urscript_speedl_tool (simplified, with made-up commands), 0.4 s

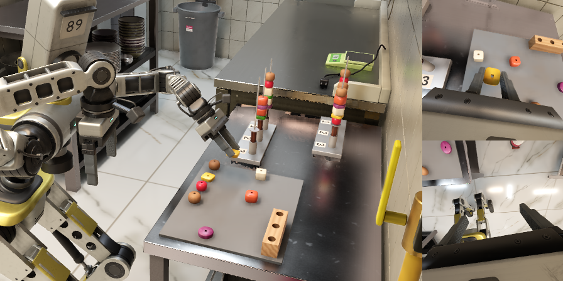R -203 536 902, 0 100 0, -14 0 -99, 110. L 97 700 1292, 66 70 -27, -38 0 -93, 33. Base. Camera 812, 2 46 89, 100 -5 0

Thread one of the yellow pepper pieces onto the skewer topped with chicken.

right: speedl(in_tool([0.000, 0.000, 0.000, 0.00, 0.00, 0.00]), a=5)
right: rq_move(0)
left: speedl(in_tool([0.047, -0.164, -0.145, 0.04, 0.00, -0.04]), a=5)
left: rq_move(184)
set_base([0.000, 0.000, 0.000])
